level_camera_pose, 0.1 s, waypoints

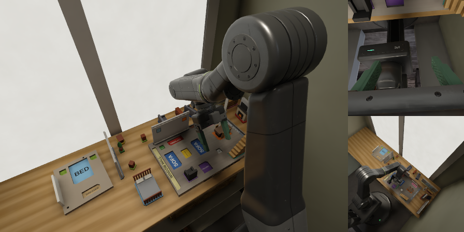R 145 538 415, 31 79 -52, 86 0 51, 87. Base. Camera 731, -1 70 71, 100 2 0
R536635354531579448586500551087 B500500500

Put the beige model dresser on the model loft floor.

R534635358531579448586500551087 B500501500
